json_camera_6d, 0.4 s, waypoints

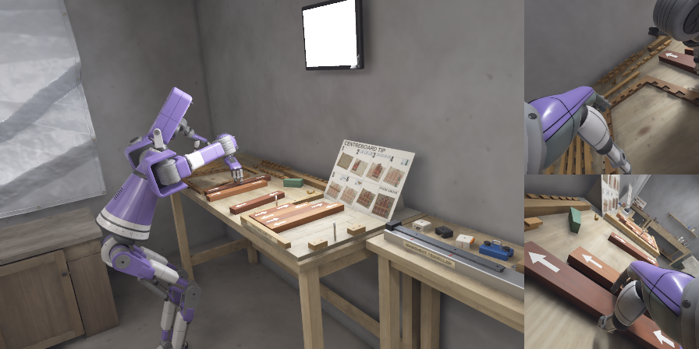R -132 37 2279, 10 95 29, 50 20 -85, 33, tips 15 14 124, 15 80 125, 6 43 74, -10 40 66. L -351 -118 2480, 10 95 28, -87 22 -44, 96, tips 15 12 123, 21 -106 124, 4 -106 125, -13 -107 122. Base. Camera 703, -10 -95 -28
{"right": {"position": [-0.132, 0.037, 2.279], "rotation": [0.863, -0.227, 0.451, 0.495, 0.202, -0.845], "gripper": 0.033, "thumb": [0.015, 0.014, 0.124], "index": [0.015, 0.080, 0.125], "middle": [0.006, 0.043, 0.074], "ring": [-0.010, 0.040, 0.066]}, "left": {"position": [-0.351, -0.118, 2.480], "rotation": [0.482, 0.201, -0.853, -0.870, 0.220, -0.440], "gripper": 0.096, "thumb": [0.015, 0.012, 0.123], "index": [0.021, -0.106, 0.124], "middle": [0.004, -0.106, 0.125], "ring": [-0.013, -0.107, 0.122]}, "base": [0.000, 0.000, 0.000]}

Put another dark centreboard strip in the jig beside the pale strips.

{"right": {"position": [-0.131, 0.048, 2.282], "rotation": [0.863, -0.229, 0.451, 0.495, 0.203, -0.845], "gripper": 0.035, "thumb": [0.015, 0.012, 0.124], "index": [0.015, 0.081, 0.125], "middle": [0.006, 0.043, 0.074], "ring": [-0.010, 0.040, 0.067]}, "left": {"position": [-0.351, -0.119, 2.480], "rotation": [0.482, 0.201, -0.853, -0.871, 0.221, -0.440], "gripper": 0.096, "thumb": [0.015, 0.012, 0.123], "index": [0.021, -0.106, 0.124], "middle": [0.004, -0.106, 0.125], "ring": [-0.013, -0.107, 0.122]}, "base": [0.000, 0.000, 0.000]}
